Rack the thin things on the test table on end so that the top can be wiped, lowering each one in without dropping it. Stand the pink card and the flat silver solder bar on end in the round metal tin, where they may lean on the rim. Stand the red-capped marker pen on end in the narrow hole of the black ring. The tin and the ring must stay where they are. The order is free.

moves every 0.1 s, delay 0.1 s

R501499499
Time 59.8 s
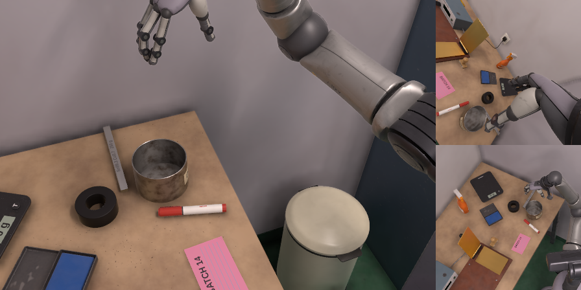C546 R488597396500600500416500445081t513490603i518589604m503590605r489590602e540615431

Rm500499500
Ri498500500m500484499r500491501
Ri496500500m500463488r500464495
R500500499i496500500m501453468r502447472
Ri497500500m502466463r502458456
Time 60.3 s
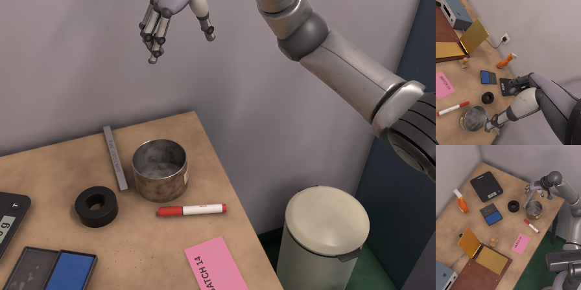C546 R488597396500600500416500445073t513490603i515589604m503561599r489564601e540615431

Rr502482465
Rr501497483
Rm500499495r500499494
Rt500501500m500500496r500500495
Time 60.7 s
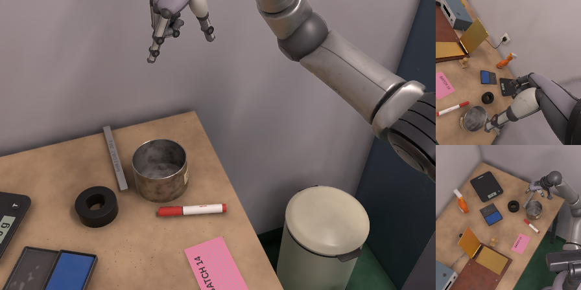C546 R488597396500600500416500445061t513489603i513589604m505536565r492533559e540616431

R501506498500496499500t500509501i500492501
R500517497500489496500t500514501i500489501
R500528496500482494500t500515501i500486501
R499536496500479493500t500512500i500487500
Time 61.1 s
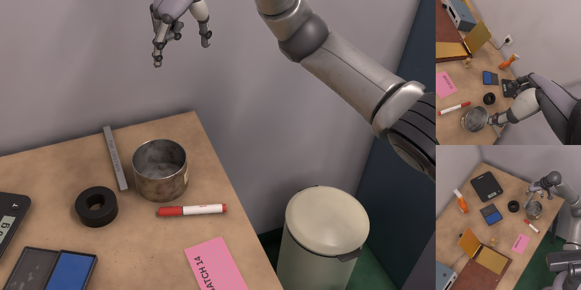C546 R488601395503600500422503438042t513502605i513577605m505537563r491534556e540617431

R499544496500478493500t500512500i500487500
R500551495500479493500t500511500i500488500
R500558494500479493500t500506500i500495500m500500499
R500564493500480493500t501518497i501484497m500500497r500500498
